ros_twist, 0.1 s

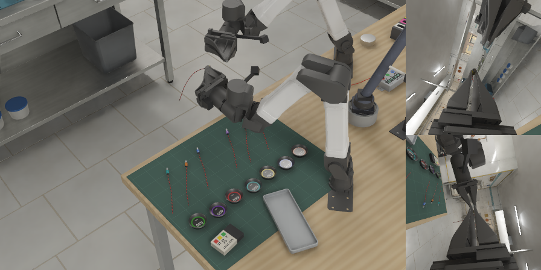R 428 58 244, 15 99 4, -3 -4 100, 4. L 474 111 241, 75 -65 12, -2 -20 -98, 7. Camera 174 1336 1187, 19 -69 -69, -98 -20 -7

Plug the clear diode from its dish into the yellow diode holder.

right_twist: {linear: {x: 0.037, y: 0.015, z: 0.023}, angular: {x: 0.17, y: 0.24, z: 0.03}}
right_gripper: {position: 0.001}
left_twist: {linear: {x: 0.002, y: -0.016, z: -0.008}, angular: {x: -0.04, y: -0.21, z: -0.03}}
left_gripper: {position: 0.004}
